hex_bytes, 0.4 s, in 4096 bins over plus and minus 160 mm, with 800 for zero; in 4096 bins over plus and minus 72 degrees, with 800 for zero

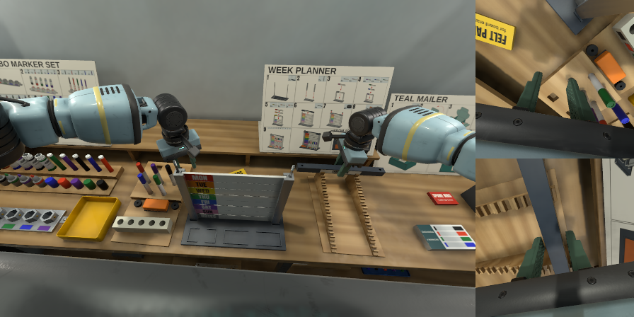R 363 543 440, 1 100 0, 8 0 100, 33. L -166 486 403, 0 100 0, -88 0 -48, 37. Base. Head 4 48. Camera 627, 0 74 67, 100 0 0

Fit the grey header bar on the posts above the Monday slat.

800800800800800800FFF800800800800800800AA7800800800800800
